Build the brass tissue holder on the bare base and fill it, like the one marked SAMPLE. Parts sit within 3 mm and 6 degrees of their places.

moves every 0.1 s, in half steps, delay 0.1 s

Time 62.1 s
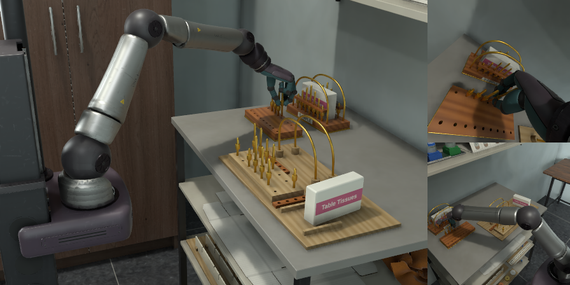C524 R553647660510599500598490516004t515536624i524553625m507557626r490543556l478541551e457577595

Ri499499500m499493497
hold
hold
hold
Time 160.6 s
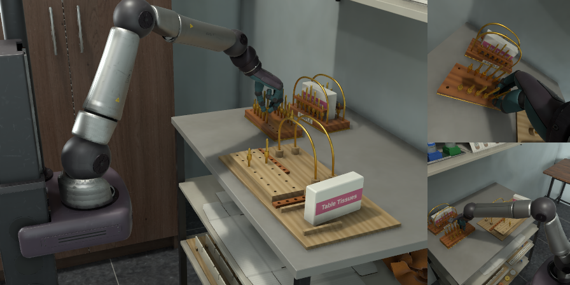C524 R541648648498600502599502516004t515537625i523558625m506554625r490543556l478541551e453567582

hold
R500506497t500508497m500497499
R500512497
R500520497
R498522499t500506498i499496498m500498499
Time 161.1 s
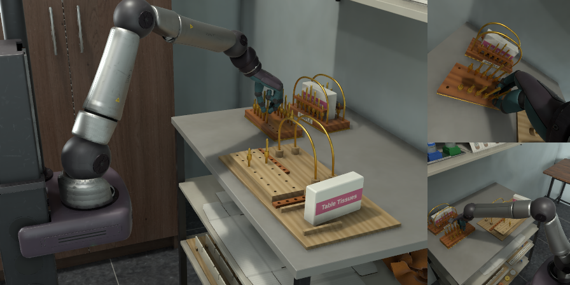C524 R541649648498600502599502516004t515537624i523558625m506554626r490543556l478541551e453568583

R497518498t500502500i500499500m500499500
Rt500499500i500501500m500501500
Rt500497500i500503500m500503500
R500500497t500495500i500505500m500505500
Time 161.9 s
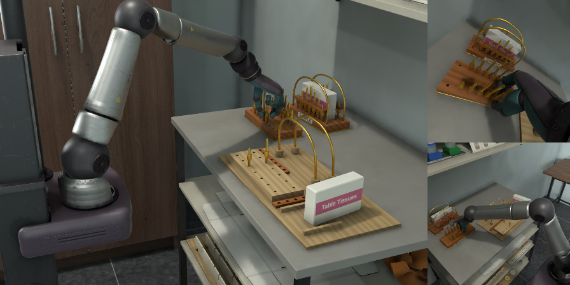C524 R541652648498600502599502516020t515530625i524566625m506564626r490542558l478540553e453568584

Ri500499500r500500502l500500502
R498486499m500499500
R498468499r500500502l501500502
R498434493r500500502l501500502
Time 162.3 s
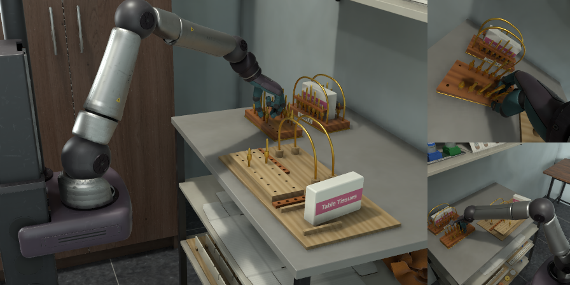C524 R541652648498600502599502516021t515529625i524565625m506565626r490541562l478539557e453568584

R497398485500498500500r500500502
R495382458500496500500r500500502l500500502
R491386424500490500500
R488416389498486499500r500499501
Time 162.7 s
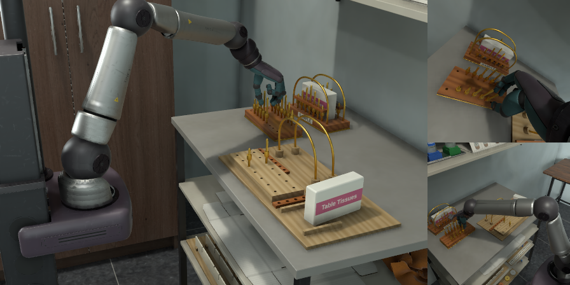C524 R540640646498600502599502517020t515529625i524565625m506564626r490541565l479539559e451565579

R484450364498482499500r500499501
R484478351500482497500
R484492345500480497500
R483498342498480499500
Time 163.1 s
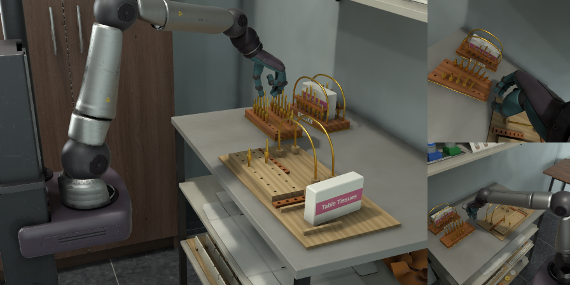C524 R539629628498600502597501525020t515529625i524565625m506564626r490540566l478539560e444559565

R483500342498480499500
R483500342498480499500
R482500344498480499500
R483500350497482498500
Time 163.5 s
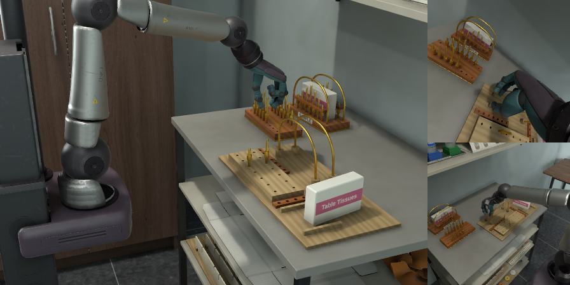C524 R536629604499600501594500535020t515529625i524565625m506564626r490540566l478539560e435556553

R486500362497482498500
R488500392498486499500
R491498430
R494500462
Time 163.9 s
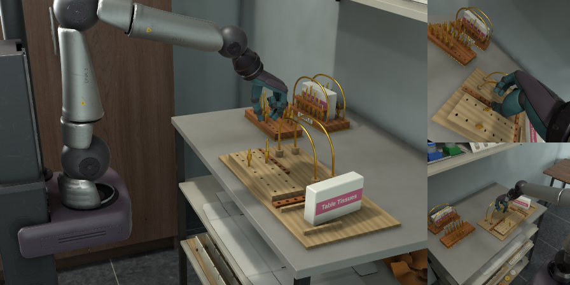C524 R534629582500600500590500544020t515529625i524565625m506564626r490540566l478539560e427555549

hold
hold
hold
hold
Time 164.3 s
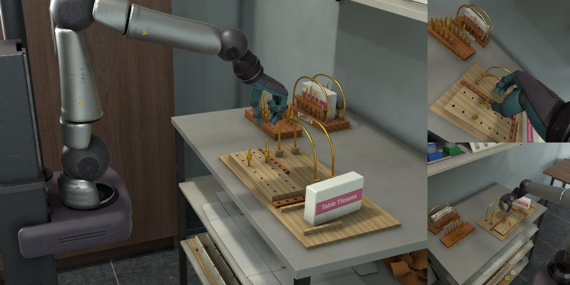C524 R534630577500600500589500545020t515529625i524565625m506564626r490540566l478539560e426555548

hold
R500498500
R500500500
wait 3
R498502499
R498516499
R498538499500498500500
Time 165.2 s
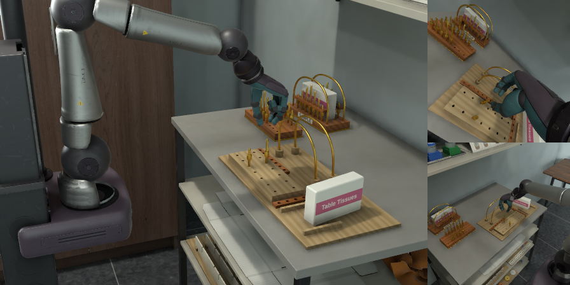C524 R534630577500600500589500545020t515529625i524565625m506564626r490540566l478539560e427555548

R501574498
R501602498
R500606497
R498590499t500506500i500495500m500494500
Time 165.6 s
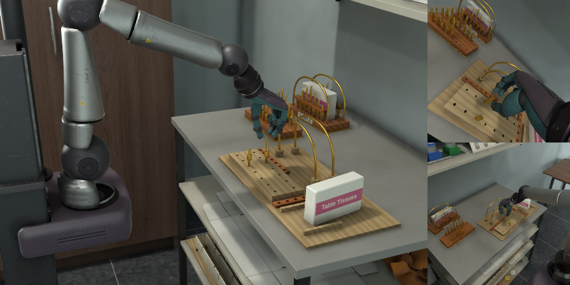C524 R534641577500600500589500546020t515529625i524565625m506564626r490540566l478539560e430555549

R497560498500500497500
R498534499i500495500m500494500
Rt500505500i500494500m500494500
Rt500505500i500495500m500494500
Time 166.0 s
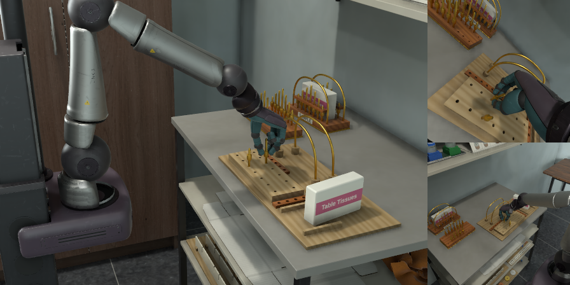C524 R534651577500600500589500546009t515534625i524559626m506558626r490540566l478539560e435556550

Rt500501500i500494500m500496500
Rt500504498i499498499m500498498
Rt501509496i499497498m500497497r500500498l501500498
Rt501514495i499496498m500495497r500500497
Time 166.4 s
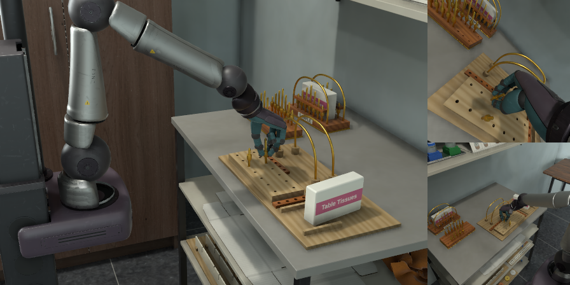C524 R534651577501600500589499546006t515535625i524556626m506555626r490540566l478539560e435556551

Ri499495498l501500497
R498484499i499494498r500500497
R498464499m500494497r500500497l501500497
R499428504r500500497
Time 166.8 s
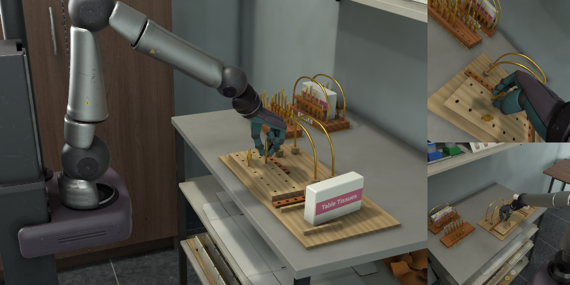C524 R534651577501600500589499546004t515537624i524557626m506555626r490540562l479539557e435556551

R502400514500502500500r500500497l500500498
R504396544500506500500r500501497l500500498
R508408575500512500500
R512444605500516500500t501511497r500501498l500501498
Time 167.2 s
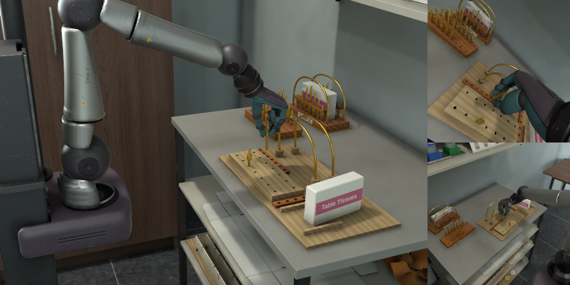C524 R534637581501600500589499545004t516537624i524557626m507555626r490540559l479539554e430555549

R514476625500518500500
R517502635500518500500
R516514639500518500500r499501499l500501499
R516518639501520498500
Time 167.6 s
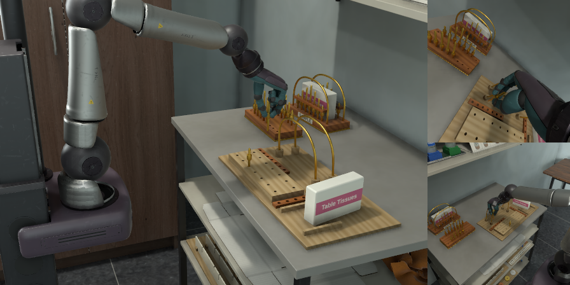C524 R537633600500600499593500537004t516537624i524557626m507555626r490541557l479540552e433556552

R515518641503520500500e552518576
R515520641503520500500r500501499l500501499
R516520639501520498500
R515522631501518498500
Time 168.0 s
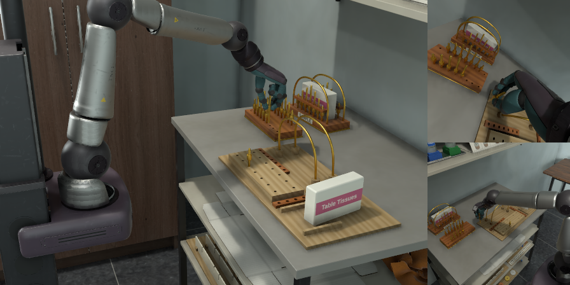C524 R540636622500600500596500527004t516537624i524557626m507555626r490542556l478542551e442558563

R513524619501518498500
R509538593500514500500
R506550563
R503546532
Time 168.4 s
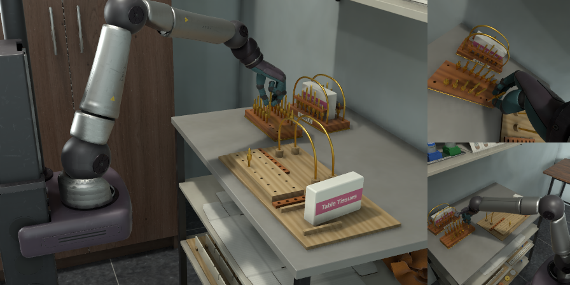C524 R542641640500600499598500518004t516537624i524557626m507555626r490542556l478542551e449564577

R500530513501502498500
hold
hold
hold
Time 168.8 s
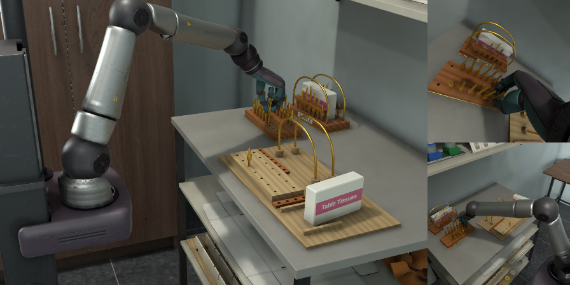C524 R542646643501600500599500517004t516537624i524557626m507555626r490542556l478542551e450566581

hold
R500498497
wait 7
R499500494502500497500
R499502494506500492500
R498504493506500492500
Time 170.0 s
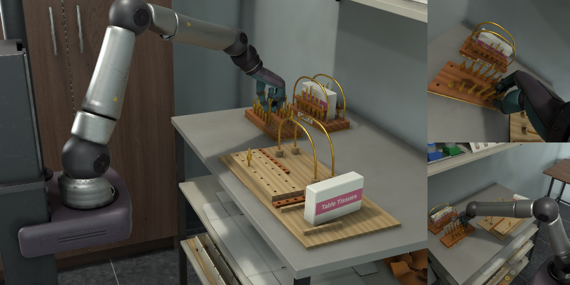C524 R542646643501600500599499516004t516537624i524557626m507555626r490542556l478542551e450566582

R498504496505500494500
R497504498
R500506497
R500506497501500498500
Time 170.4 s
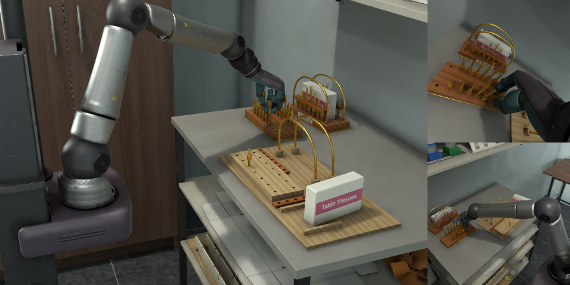C524 R542647643504600503599495516004t516537624i524557626m507555626r490542556l478542551e449565581

R500504497
hold
hold
hold
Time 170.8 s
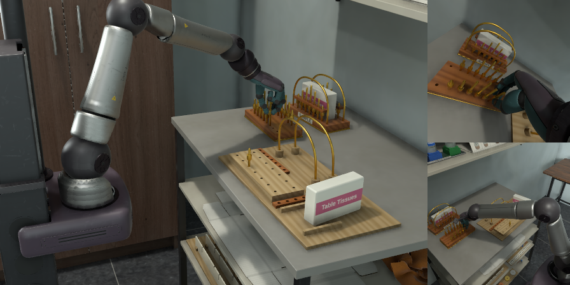C524 R542648643505600503599495516004t516537624i524557626m507555626r490542556l478542551e449566581

R500506497
R500514497
R498522499
R498524499t501508497i499495498m499496498r500501500
R498518499t500503499i500498499m500499499r500501500
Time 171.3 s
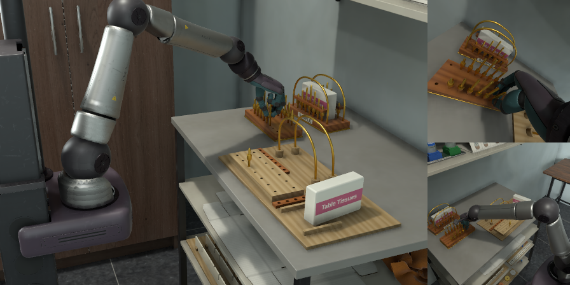C524 R542650643505600503599495516004t516537624i524557626m507555626r490542556l478542551e449566582

Rt500499500i500501500m500501500r500499500
R500504497t500497500i500504500m500503500r500499500
Rt500495500i500505500m500505500
Rt500492500i500507500m500509500r500499504l501498504
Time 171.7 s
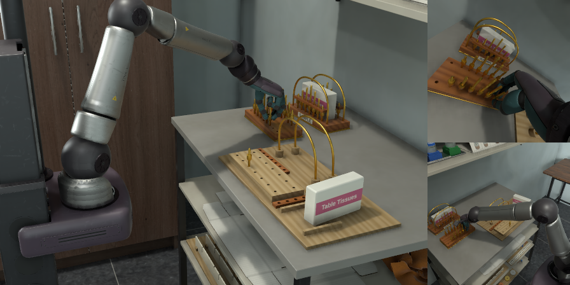C524 R542652643505600503599495516009t516534624i525559625m506557626r490542556l478542551e449566583

Rt500495500i499505500m500507500l500499503
Rt500498500i499502500m500504500r500499507l501498506
Rl500499503
Rm500499500r500500504l500500503
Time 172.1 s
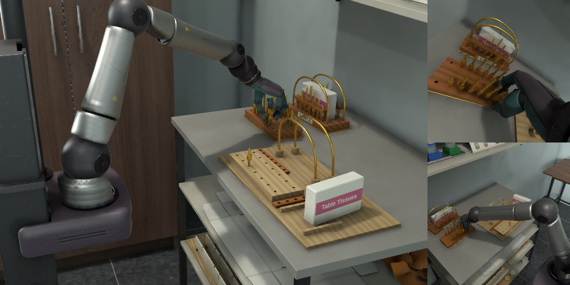C524 R542652643505600503599495516021t516529624i524565625m506565626r490540562l478540556e450566583

R497488498r500500502l500500502
R497472498r500500502
R496442495
R497410490500498500500r500500501l501500501
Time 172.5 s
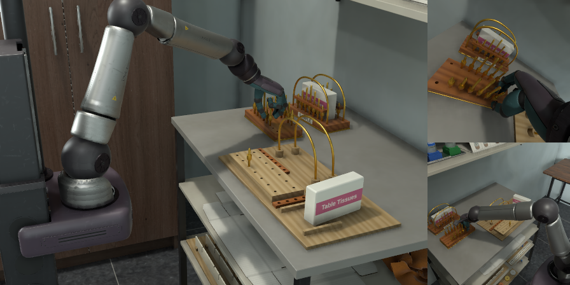C524 R542650643505600503599494516020t516529624i524564625m506564625r490540565l478540558e449566583

R492390471500496500500
R485388445499492502500
R474408414499490502500l500500501
R468438389499486502500
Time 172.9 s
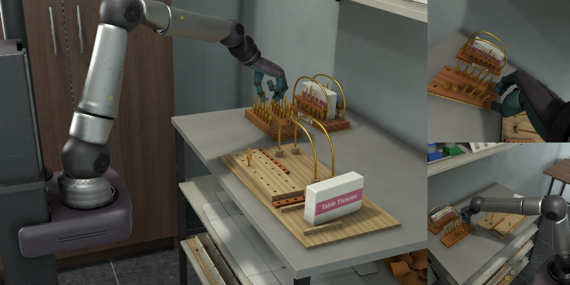C524 R541635638505600503598495519020t516529624i524564625m506564625r490540566l479540559e446563576

R463468372498484503500
R462486364498482503500
R461496361498482503500
R460498360498482503500
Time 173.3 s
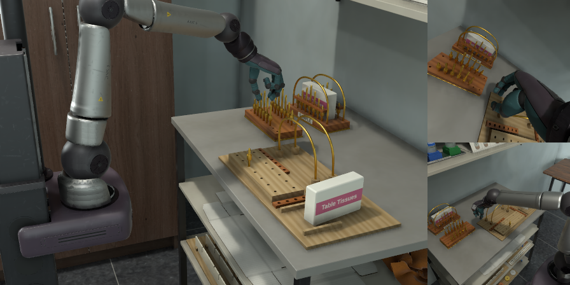C524 R536629619503600502596496527020t516529624i524564625m506564625r490540566l479539560e438557561

R460500360498484503500
R460500360498484503500
R460500360498482503500
R458500361498482503500
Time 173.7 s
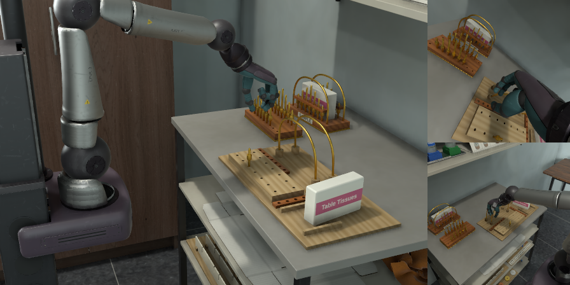C524 R530629597502600501593498536020t516529624i524564625m506564625r490540566l479539560e428555550

R462500369498482503500
R466500385499484502500
R475500412499488502500
R483500444
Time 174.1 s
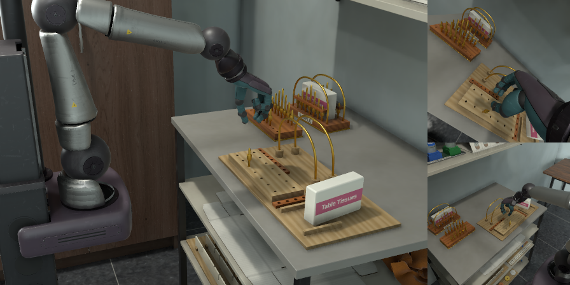C524 R524629578500600501590499544020t516529624i524564625m506564625r490540566l479539560e418555544

R492500471
hold
hold
hold
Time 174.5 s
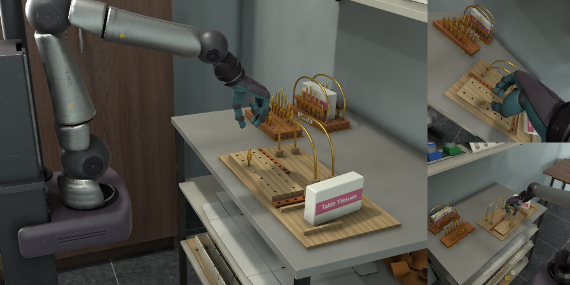C524 R522629572500600500589500546020t516529624i524564625m506564625r490540566l479539560e415556542

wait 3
R499500502
hold
hold
R498500499
hold
